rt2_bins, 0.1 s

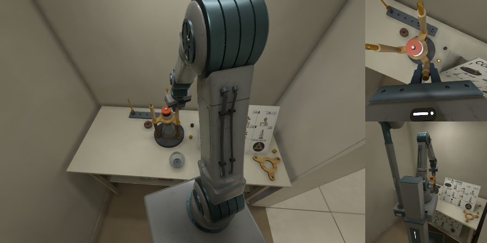R 500 -20 302, 27 2 -96, 10 -100 0, 19. Base. Head -19 52. Camera -5 125 861, 58 -21 -79, -33 -94 0

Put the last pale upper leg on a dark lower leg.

0 128 128 127 128 128 128 255 128 128 128 128 128
